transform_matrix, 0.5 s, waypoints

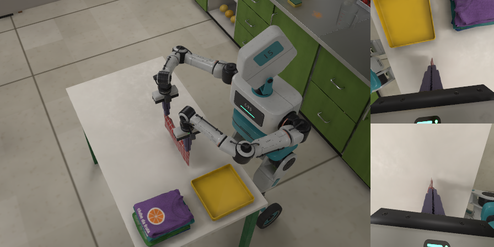R 397 -345 976, -1 0 -100, -98 20 1, 2. L 451 -86 976, 0 0 -100, 98 -20 0, 2. Base. Camera 1140 836 2557, -38 -52 -77, -80 60 -1
right matrix: -0.202 -0.979 -0.011 0.397 -0.979 0.202 0.002 -0.345 0.000 0.011 -1.000 0.976; gripper: 0.002
left matrix: 0.204 0.979 -0.003 0.451 0.979 -0.204 0.001 -0.086 0.001 -0.003 -1.000 0.976; gripper: 0.002
base: 0.000 0.000 0.000

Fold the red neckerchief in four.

right matrix: -0.155 -0.988 -0.009 0.399 -0.988 0.155 0.003 -0.350 -0.001 0.009 -1.000 0.977; gripper: 0.006
left matrix: 0.149 0.989 -0.001 0.441 0.989 -0.149 0.005 -0.087 0.005 -0.002 -1.000 0.978; gripper: 0.000
